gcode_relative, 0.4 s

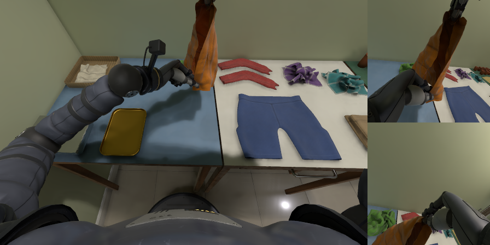R 559 -60 382, 38 -20 -91, 80 -42 42, 0, tips 15 38 126, 24 48 125, 6 50 126, -10 43 56, -22 42 51. L 484 -39 182, -1 -82 -57, -100 1 0, 0, tips 13 -41 126, 23 -49 125, 2 -49 126, -10 -40 61, -21 -39 55. Base. Head 0 57. Camera 120 0 515, 54 0 -84, 0 -100 0

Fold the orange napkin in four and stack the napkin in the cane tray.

T2 G91 G1 X0.0 Y0.0 Z0.0 A0.0 B0.0 C0.0 S0.1
T2 M100 (ring) 0.1 -0.8 -2.6
T2 M100 (little) -0.9 -1.2 -3.1
